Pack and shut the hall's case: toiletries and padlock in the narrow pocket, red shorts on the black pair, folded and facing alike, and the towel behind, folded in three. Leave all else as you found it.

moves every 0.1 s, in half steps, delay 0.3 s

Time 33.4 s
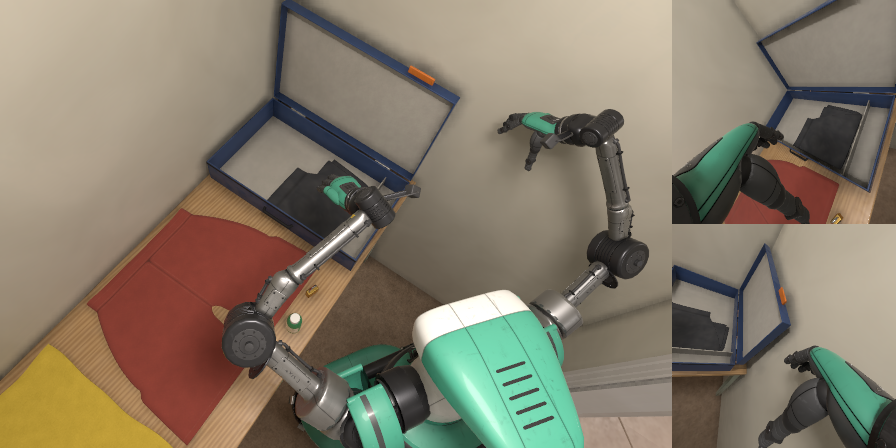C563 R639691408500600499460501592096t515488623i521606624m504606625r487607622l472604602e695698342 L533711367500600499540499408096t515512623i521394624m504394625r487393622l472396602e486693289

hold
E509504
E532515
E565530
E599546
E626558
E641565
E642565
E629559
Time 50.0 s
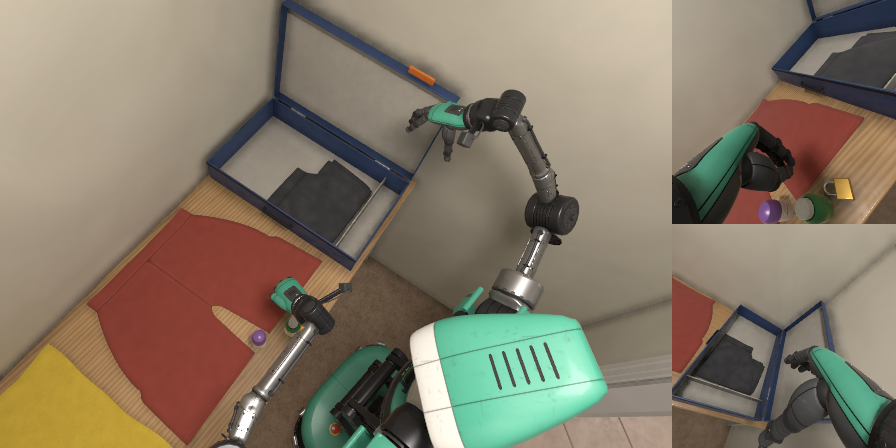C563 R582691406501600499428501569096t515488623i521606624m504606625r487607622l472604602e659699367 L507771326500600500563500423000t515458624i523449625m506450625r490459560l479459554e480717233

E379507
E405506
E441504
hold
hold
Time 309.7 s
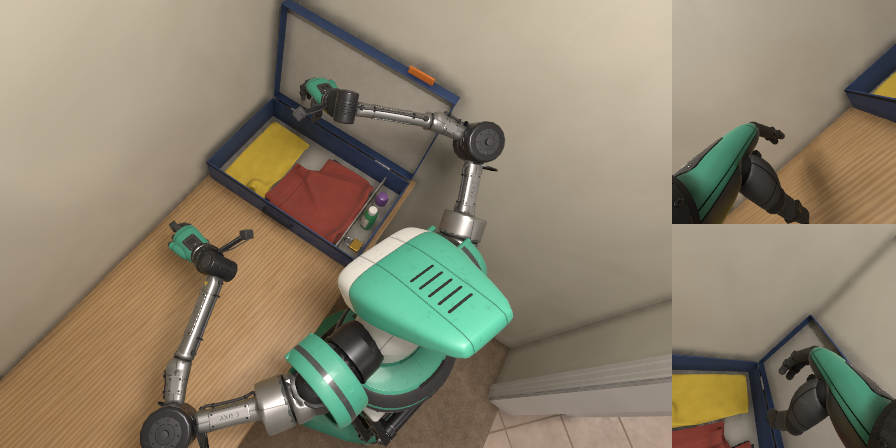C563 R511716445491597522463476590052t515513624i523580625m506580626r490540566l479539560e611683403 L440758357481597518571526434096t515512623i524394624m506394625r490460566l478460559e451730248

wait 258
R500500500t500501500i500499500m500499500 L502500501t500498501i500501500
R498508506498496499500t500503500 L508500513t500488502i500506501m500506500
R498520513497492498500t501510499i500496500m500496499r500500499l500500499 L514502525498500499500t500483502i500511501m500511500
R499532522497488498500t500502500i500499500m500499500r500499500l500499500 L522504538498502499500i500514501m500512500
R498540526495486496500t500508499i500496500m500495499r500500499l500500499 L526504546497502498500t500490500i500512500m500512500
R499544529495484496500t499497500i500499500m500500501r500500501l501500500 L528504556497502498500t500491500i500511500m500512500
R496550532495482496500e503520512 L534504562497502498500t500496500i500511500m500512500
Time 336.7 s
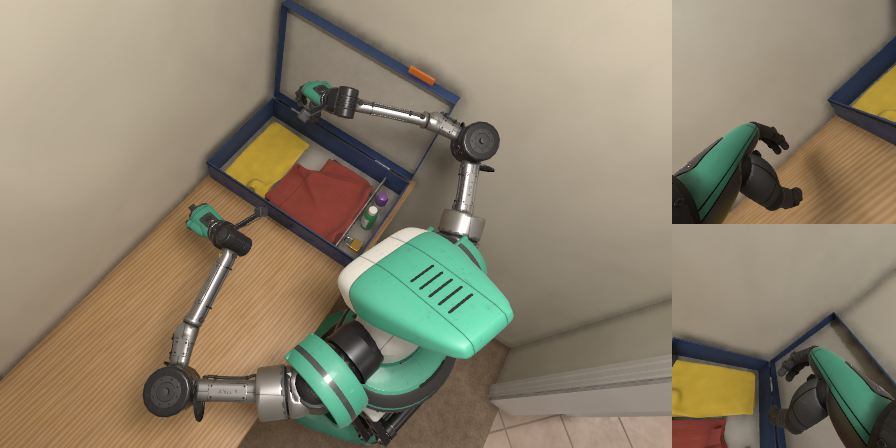C563 R510730453492598516447482583045t515517624i523577625m506577626r490540566l479539559e612690407 L449760374485598515570522432057t515490625i523419626m506417626r490460566l478460559e449733269

R495562541492476497500 L543506576498504496500i500502500m500502500
R494564538494480495500 L542506578498504496500t501492499i500505499m500505499r500499498l501500499e526496579
R492562534495482496500 L540508577498502496500t500499500i500501500m500501500r500499500l501500500
R491564533497484498500 L536514576497502498500i500499500m500499500
R491566533497488498500e470532510 L533524574495502496500r500500501
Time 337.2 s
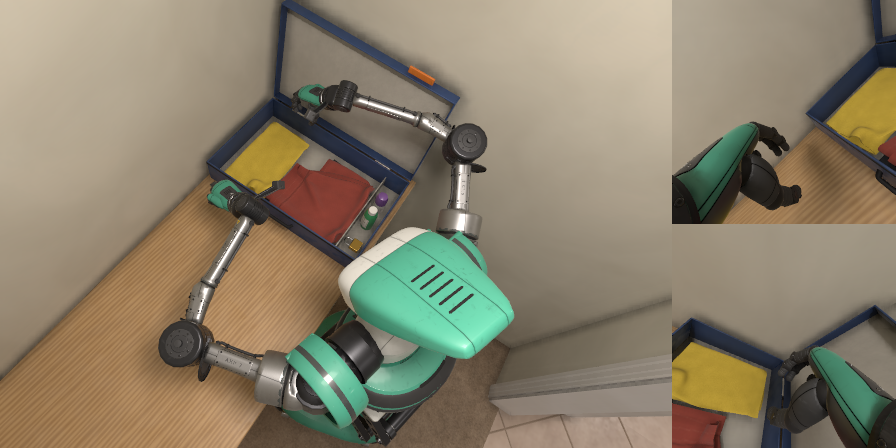C563 R509746463494600507430490571046t515516625i523577625m506578625r490540566l479539560e609699412 L459762394488599512569517429051t515487625i523421626m506420626r490460566l478460559e453733292

R490568530498490496500e467528508 L527536572496502495500
R491568528500490497500e467534508 L521544570496500495500i500499500
R490568527498490499500e469536505 L519548569496500495500
R489568529498492499500e465542504 L519548571495500494500
R491568526500492497500e463546503 L519550569495500494500
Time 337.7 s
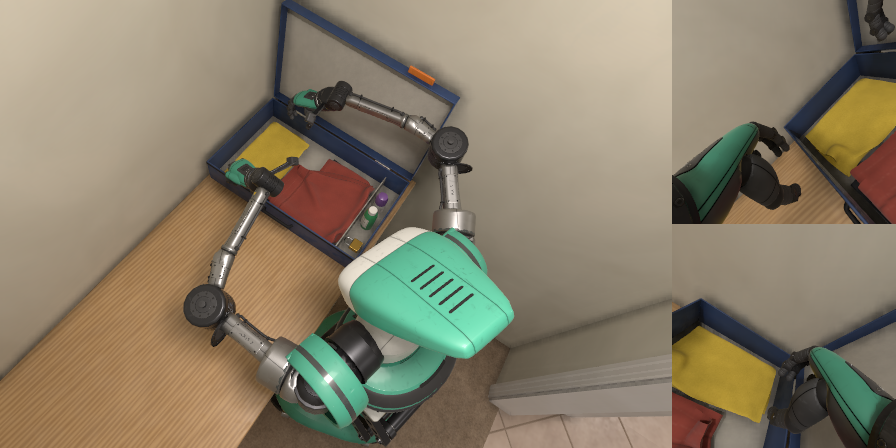C563 R507763472497600503421496562046t515516625i523577625m506578625r490540566l479539560e601708415 L468767413493599508568511428049t515485625i523421625m506421625r490459566l479460559e462733311

R493570522500494497500e464546501 L518554563495500496500e572498558
R495564516500496500500e471540499 L513556549497500498500e561496545
R496562509500498500500e477536498 L508558533e549506531
R498558503500498500500e484532498 L503560517501500498500
R497550500 L500556507
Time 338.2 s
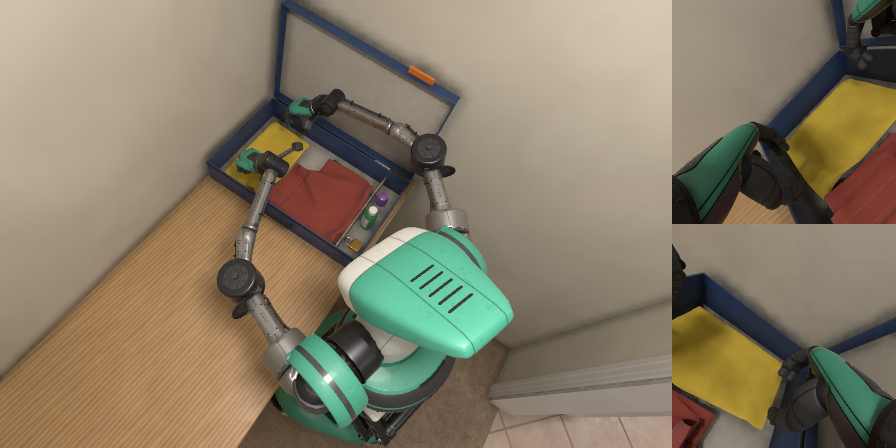C563 R504782479499600501417499555046t515516625i523577625m506578625r490540566l479539560e592719416 L473781431498600502568502427050t515485625i523421625m506421625r490459566l479460559e479735327

R500546500 L497554500
R500538500 L500546500
R502532501 L498538499
R500524500 L501528498
L500516500
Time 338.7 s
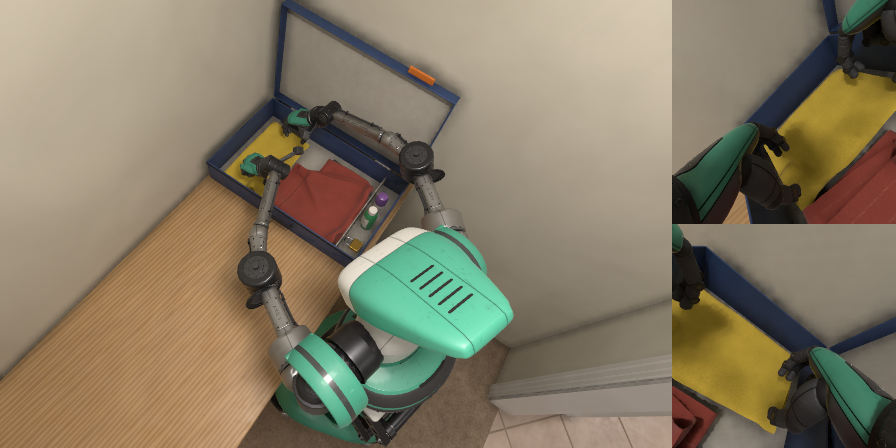C563 R504796480499600500416499554046t515516625i523577625m506578625r490540566l479539560e588727415 L475795436500600501568501427050t515485625i523421625m506421625r490459566l479460559e487739332

hold
R501500498
R501500498
hold
R500506500 L498504499
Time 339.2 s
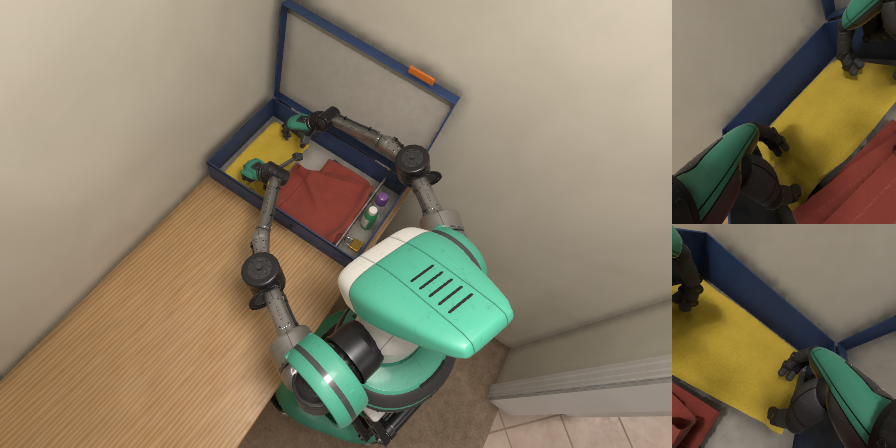C563 R504801480499600500416499554046t515516625i523577625m506578625r490540566l479539560e586730415 L475802436500600501568501427050t515485625i523421625m506421625r490459566l479460559e489742332

R499512502 L498510499
R497518500 L500516500
R497516500 L500516500
R500516500 L500516500
R500512500 L500512500
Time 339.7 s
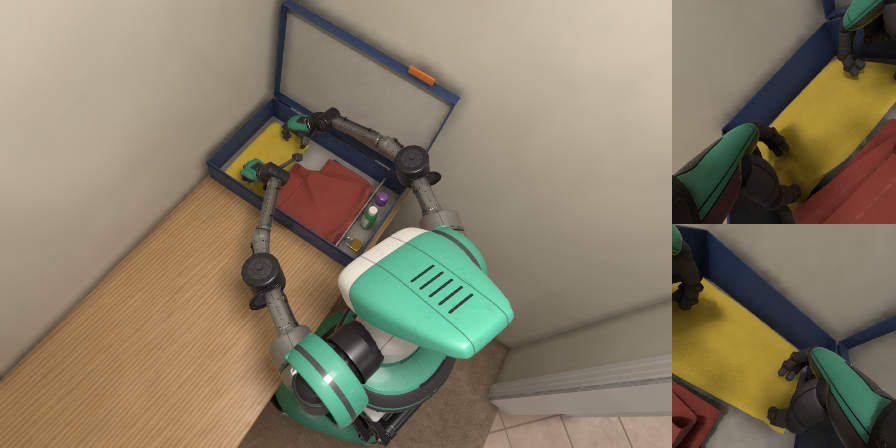C563 R504803480499600501416499554046t515516625i523577625m506578625r490540566l479539560e586731414 L474803436499600501568501427050t515485625i523421625m506421625r490459566l479460559e489742332

L500506500
hold
R500500500
hold
Rt500504500i500498500m500498500 Lt500497500i500503500m500503500
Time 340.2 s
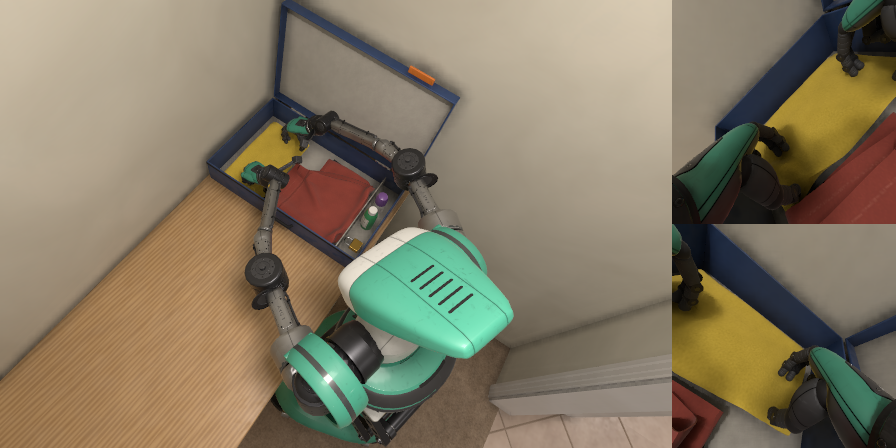C563 R503806480499600501416499554046t515516625i523577625m506578625r490540566l479539560e584734414 L474806436499600501568501427050t515485625i523421625m506421625r490459566l479460559e491744333

Rt500509500i500492500m500492500 Lt500491500i500508500m500508500
R500502500t500512500i500489500m500489500 L500500500t500488500i500512500m500512500
Rt500505499i500498500m500498500l500500499 Lt500494499i500503500m500502500
Rt501514496i499494498m500494498r500500497l500500498 Lt501485496i499508498m500507498r500500498l500500498
Rt502523492i499489497m500490496l501500497 L501500498t502476493i499512497m500512496r500500497
Rt502524492i499487497m500488496r500500497 Lt502475492i499514497m500514496l500500497
Rt501515495r500500497l501501497 Lr500500497
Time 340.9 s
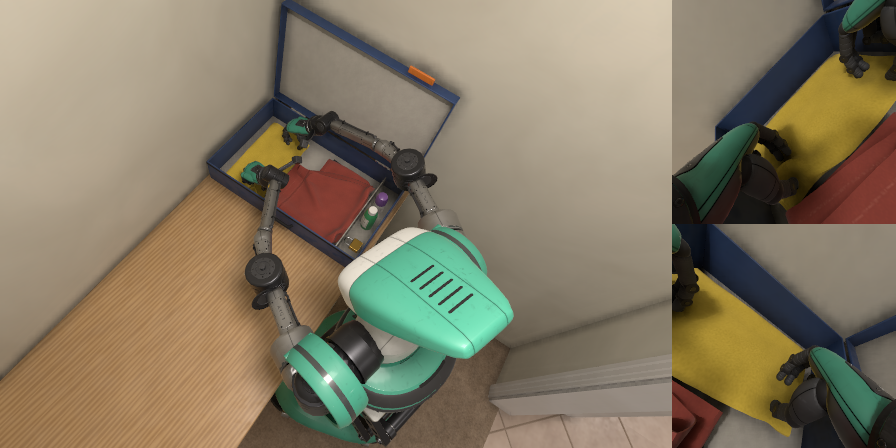C563 R503807480499600501416499554028t515526625i524568625m506569625r490540566l478539560e584734414 L474806436499600501568501427031t515476625i524430626m506430626r490459566l479460559e491744333

Rt500505499i500496499m500496500r500500497 L500500500t500495498m500504499r500500497l501500498
R500502500t498480507i501507503m500506504r500500502l500500502 Lt500500501i500502500m500501501l501499498
Rr500499503l500500502 Lt499504502i500501500m500499501r500500497l501499498
Lt499505503i500500501m500499502l500500498
Rt500492502i501504501m500504502r500500502l500500502 Lt499506502r500499497l500500498
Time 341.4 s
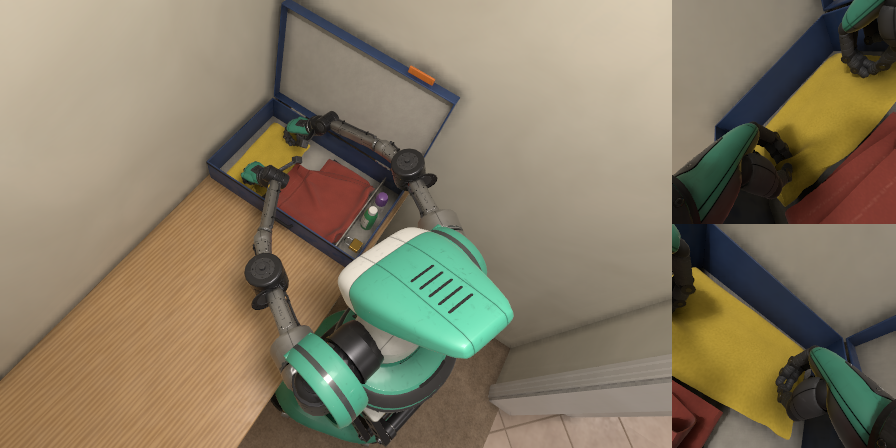C563 R503807480499600501416499554000t517548617i523558623m506558621r490540562l479540556e584734414 L474806436499600501568501427002t516457620i523439623m506441622r490460562l479460556e491744333

Rt500496501 Lt499505502m500499501r499499499
Rt500499500i500503500 Lr499499500l500500501
Rl500499501 Lt500503501r500500502
Li501499501m500499501r500500503l500501503
R500500500t500498500i500504501m500504500 Lr500500503
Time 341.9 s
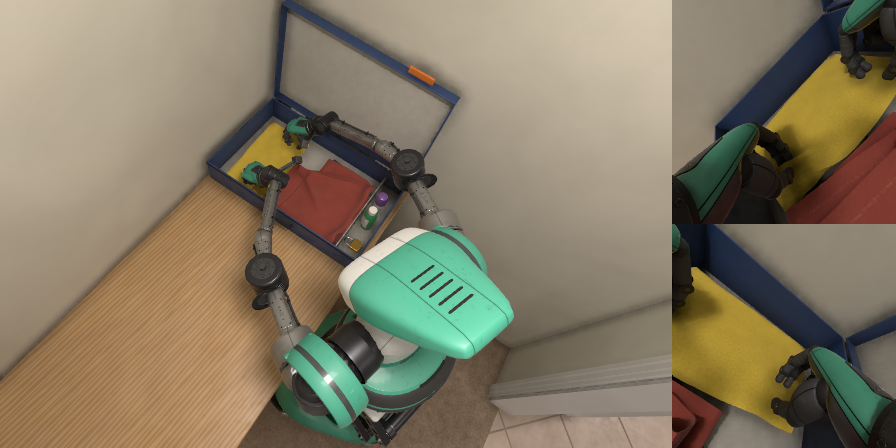C563 R503807480499600501416499554022t515528624i524564625m506565625r490540565l479540559e584734414 L474806436499600501568501427008t515463623i523439625m506440624r490459558l479460553e491744333

R500496500t500492501i501510501m500510500 Lt501494498i500503499m500503499
R497490500t500487500i501517500m500517499 L500502500499500502500t501485495i499508497m500507497r500500499l500500499
R497490500t500488500i500518499m500518499 Lt502478491i498511496m499510495r500499497l501499498
R498490499i500510499m500509500 L500502500t502483493
Ri499500500m500499500 Lt502484493r500499497l501499498
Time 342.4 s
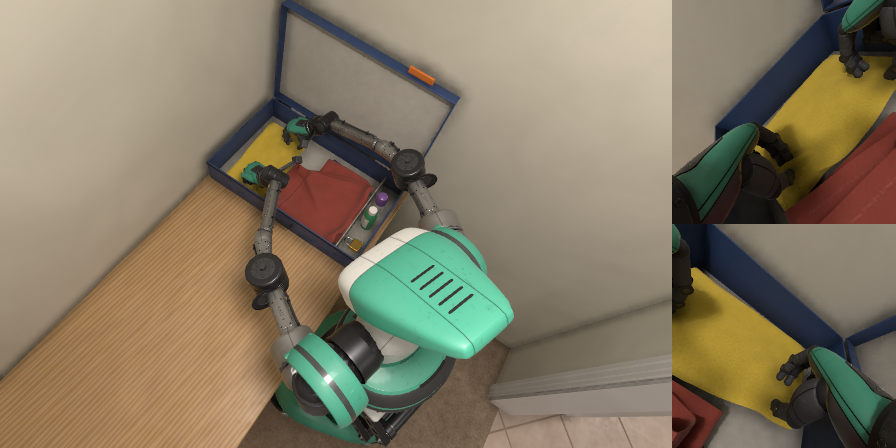C563 R503807480499600501416499554032t515524625i524571626m506571625r490540566l479539560e584734414 L474806436499600501568501427007t516463623i523440625m506441624r490459562l478461556e491744333

Ri500495500 Lt502484493i499509497m500508497r500499497l500499498
Rm500496500
Lt502483493l500499498
Li498510497m500508497
Lr499499499
